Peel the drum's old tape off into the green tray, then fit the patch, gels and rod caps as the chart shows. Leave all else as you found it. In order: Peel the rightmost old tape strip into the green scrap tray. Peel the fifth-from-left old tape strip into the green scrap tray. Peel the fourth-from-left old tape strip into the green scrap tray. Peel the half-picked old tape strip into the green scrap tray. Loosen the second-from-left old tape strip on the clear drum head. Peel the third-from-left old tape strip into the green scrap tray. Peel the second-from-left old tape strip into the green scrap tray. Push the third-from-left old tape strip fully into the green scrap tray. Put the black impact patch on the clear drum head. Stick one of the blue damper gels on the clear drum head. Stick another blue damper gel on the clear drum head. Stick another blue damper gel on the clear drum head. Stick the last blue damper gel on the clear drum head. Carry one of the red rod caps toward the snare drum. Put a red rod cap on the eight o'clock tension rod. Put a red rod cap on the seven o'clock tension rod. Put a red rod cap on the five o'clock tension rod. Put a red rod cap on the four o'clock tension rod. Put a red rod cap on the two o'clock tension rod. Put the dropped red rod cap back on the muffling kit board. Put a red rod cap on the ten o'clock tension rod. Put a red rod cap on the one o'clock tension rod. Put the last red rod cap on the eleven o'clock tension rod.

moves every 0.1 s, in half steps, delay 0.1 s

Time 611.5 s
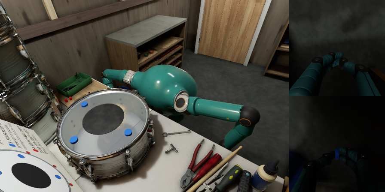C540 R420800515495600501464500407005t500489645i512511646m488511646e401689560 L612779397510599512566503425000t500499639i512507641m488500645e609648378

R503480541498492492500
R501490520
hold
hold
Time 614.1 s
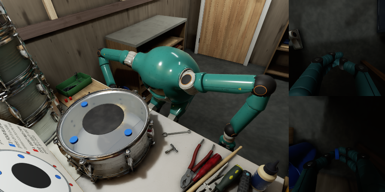C540 R420760522500600499468499405005t500489645i512511646m488511646e405642565 L611743396509599511566502425000t500499639i512507641m488500645e617612387

R501456502e509462512 L500456500e505456505
R501462502e509468510 L500462500e505462503
R500464500e509470510 L500464500e504466501
R500460500e508466508 L499460498e505460503
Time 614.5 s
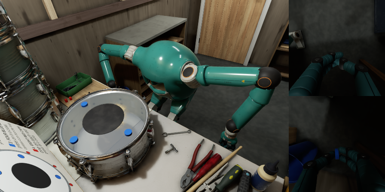C540 R420751522500600499468499405005t500489645i512511646m488511646e407635568 L611734396509599511566502425000t500499639i512507641m488500645e618604388

R500458500e508464508 L500458500e505458503
R500458500e508464508 L500458500e505458503
R500456500e507462509 L500456500e503456503
R500462500e506468507 L500462500e502462501
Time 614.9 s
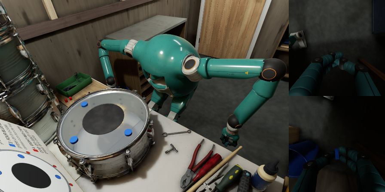C540 R420740522500600499468499405005t500489645i512511646m488511646e409625570 L611724396509599511566502425000t500499639i512507641m488500645e619592389

R500462500e505466505 L500462500e503462503
R498460501e505466505 L499462498e504462505
R500466500e505470505 L501466502e503466503
R500466500e505472505 L498466501e502466501
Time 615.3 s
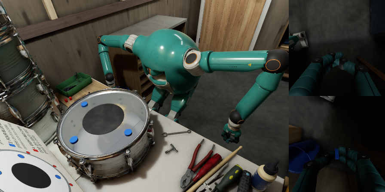C540 R420732522500600499468499405005t500489645i512511646m488511646e410618571 L611716396509599511566502425000t500499639i512507641m488500645e620585390

R500466500e505470505 L500466500e502466501
R500462500e503466503 L500462500e503464503
R499460498e503464503 L500460500e504460505
R500462500e504468505 L498464501e503464503
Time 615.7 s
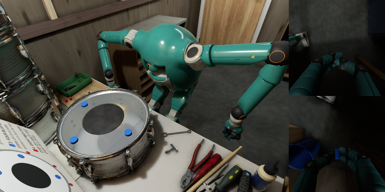C540 R420725521499600499468499405005t500489645i512511646m488511646e411612572 L611708396510599511566502425000t500499639i512507641m488500645e621579390

R500466500e505472505 L498468501e502468501
R500466500e505470503 L500466500e502466501
R500462500e505468505 L502462499e503462503
R500460500e505466505 L500460500e504460505
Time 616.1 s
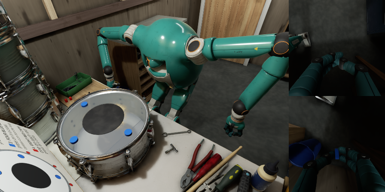C540 R420717522499600499468499405005t500489645i512511646m488511646e412605573 L611701396509599511566502425000t500499639i512507641m488500645e621571391

R500462500e505468505 L498462501501500502500e503462503
R498464501e505468505 L500464500e502464501
R500462500e506470507 L500464500e502464501
R501466502502500499500e508474506 L500466500e502466499
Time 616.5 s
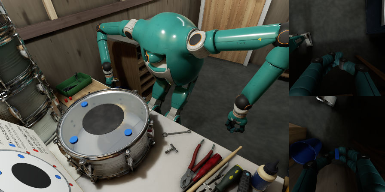C540 R420709521499600499468499405005t500489645i512511646m488511646e413598574 L611692396509599511566503425000t500499639i512507641m488500645e622563392

R502470501e510478508 L500468500e501470496
R500474500e513482509 L500472500e500472492
R501480502e510486508 L501480502e500480494
R503486503e506490507 L501486502e499488498
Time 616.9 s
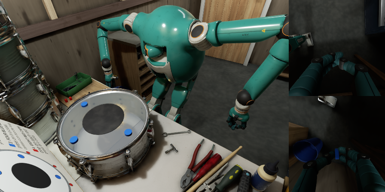C540 R420702522500600500468500405005t500489645i512511646m488511646e416592577 L611685396509599511566503425000t500499639i512507641m488500645e622555391

Re503496503 L501492502501500498500e500494500
R500496500 L501496502e500498500
R500498500
L500500500
